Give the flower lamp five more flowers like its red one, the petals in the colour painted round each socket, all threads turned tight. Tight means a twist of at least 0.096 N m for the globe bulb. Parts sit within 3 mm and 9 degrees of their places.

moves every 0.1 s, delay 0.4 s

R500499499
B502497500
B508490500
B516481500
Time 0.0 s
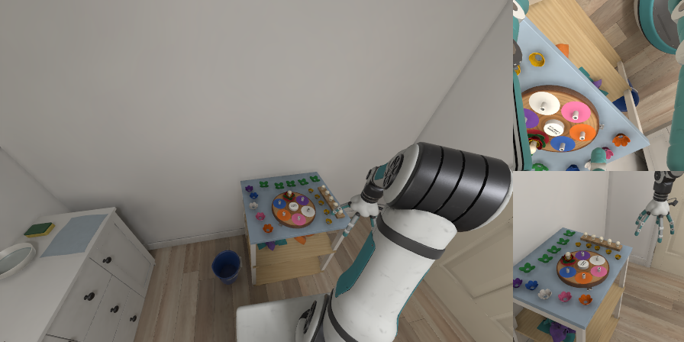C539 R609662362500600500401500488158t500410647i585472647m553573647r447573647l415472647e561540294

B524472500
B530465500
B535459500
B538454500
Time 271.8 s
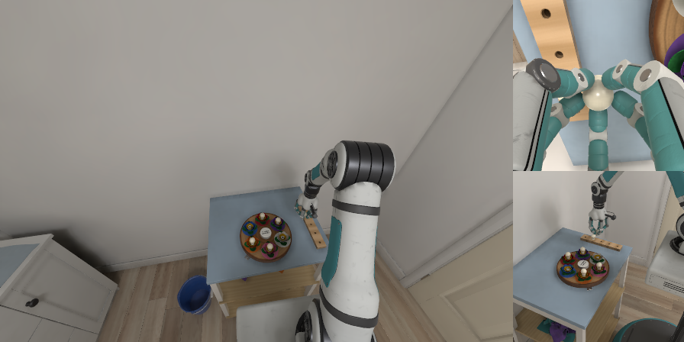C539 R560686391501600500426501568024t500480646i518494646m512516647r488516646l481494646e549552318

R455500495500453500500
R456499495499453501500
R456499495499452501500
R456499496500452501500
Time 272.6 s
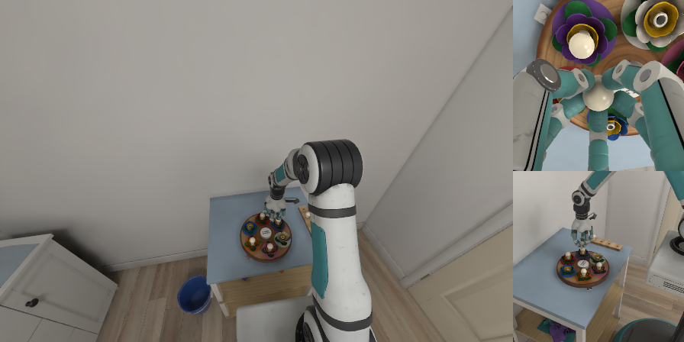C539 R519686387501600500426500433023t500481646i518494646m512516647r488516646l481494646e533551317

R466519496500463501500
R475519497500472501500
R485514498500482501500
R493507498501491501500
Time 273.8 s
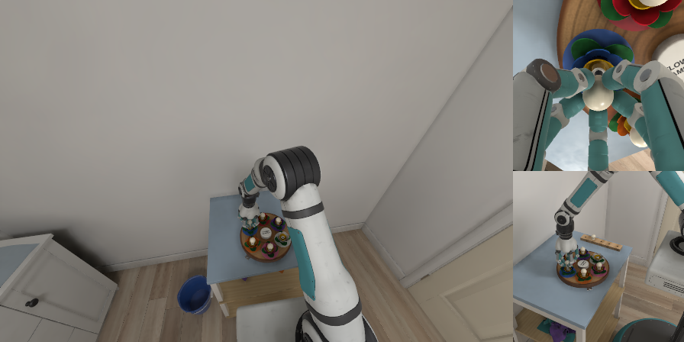C539 R492696385500600501518500402024t500480646i518494646m512516647r488516646l481494646e519558321

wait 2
R501500500
R501501500499500500500
R501502499
R501503499
R501503499
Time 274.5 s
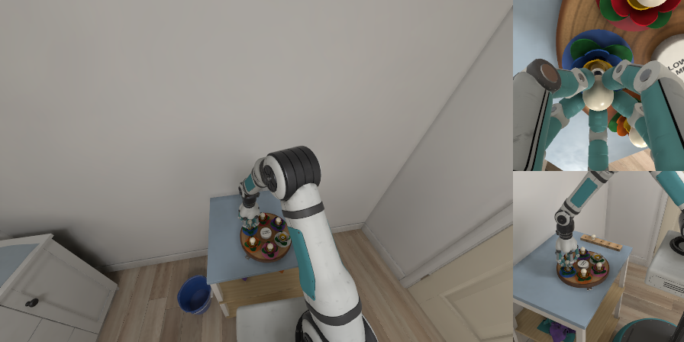C539 R492696385500600501518500402024t500480646i518494646m512516647r488516646l481494646e519558321

R501503500
R501502500
R501501499
Rt500504498i496501498r504494497
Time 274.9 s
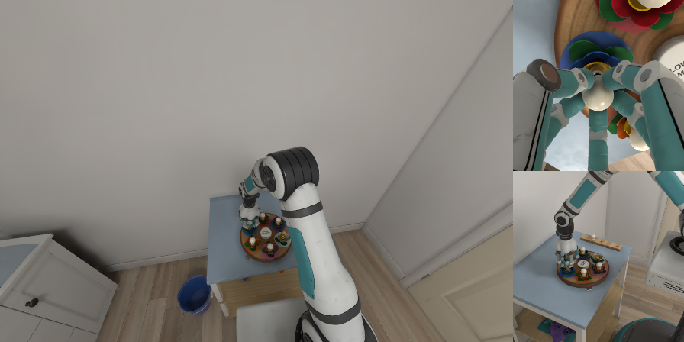C539 R492697385500600499518499402024t500480646i518494646m512516647r488516646l481494646e518559322

hold
hold
R502500499500521500500
R502500499500543500500i496500499
R502500499500550500500
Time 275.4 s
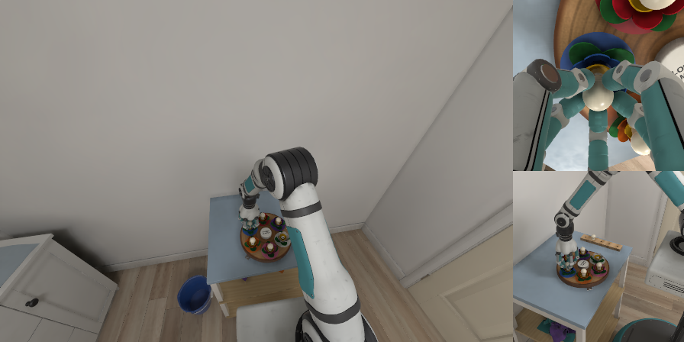C539 R492698385500600500518500402024t500481646i518494646m512516647r488516646l481494646e518559323

R502500499500551500500t500505498i495501498m494493496r505493496l508502497
R502500499500551500500t500505497i494502497m494493495l509502496
R502500499500551500500m494492495r506492495
R502500499500551500500
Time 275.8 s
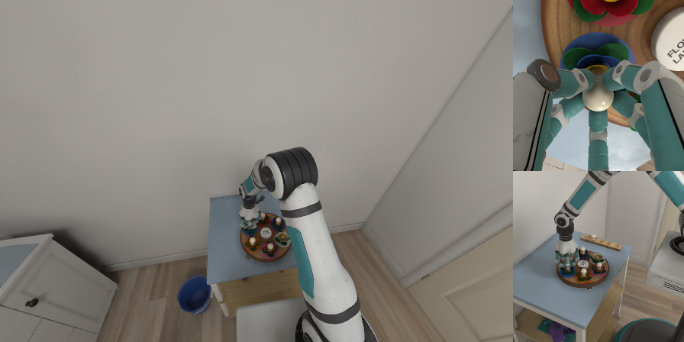C539 R492698385500600500467500405024t500481646i518494646m512516647r488517646l481494646e519559323

R502500499500551499500
R502500499500551499500
R502500499500551500500
R502500499501550500500
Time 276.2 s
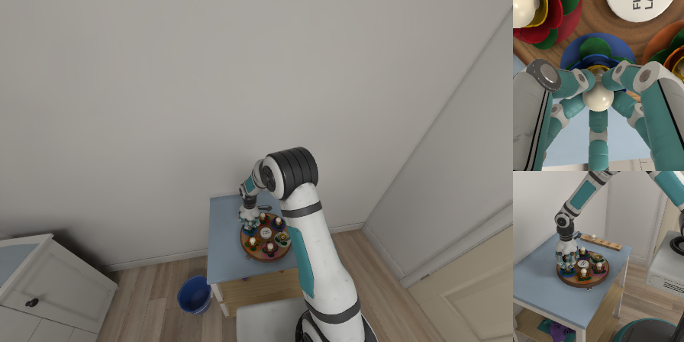C539 R492698385500600500410500456023t500481646i518494646m512516646r488517646l481494646e519559323

R502500499500550500500
R502500499500551500500
R502500499500551500500
R502500499500551500500m492493495r504491496l509502496
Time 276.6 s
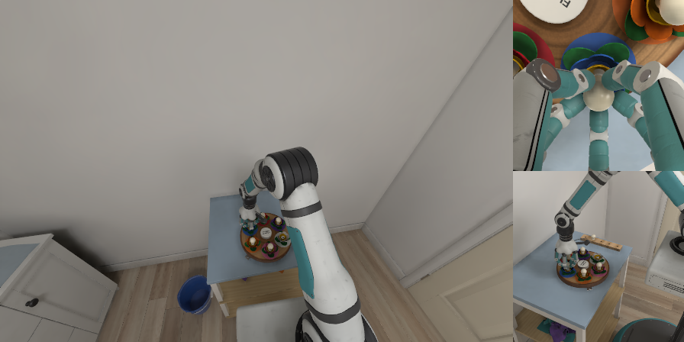C539 R492698385500600500405500532023t500481645i518494646m512516647r489517646l481494646e519559323

R502500499500551500500
R502500499500551499500
R502500499500551499500
R502500499500551500500
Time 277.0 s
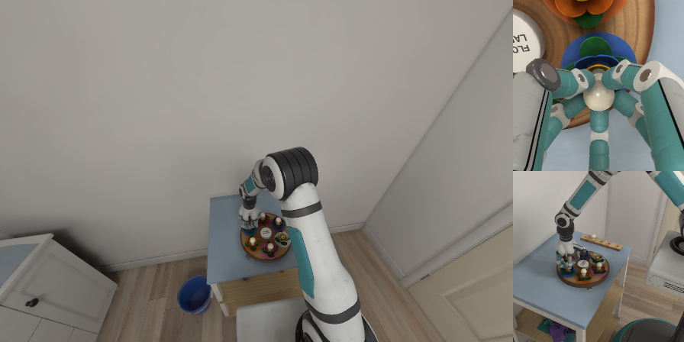C539 R492698385500600500455500589023t500481646i518494646m513516647r489517646l482494646e519559323

R502500499500551500500
R502500499500550500500
R501500499500550500500
R501500499500551500500
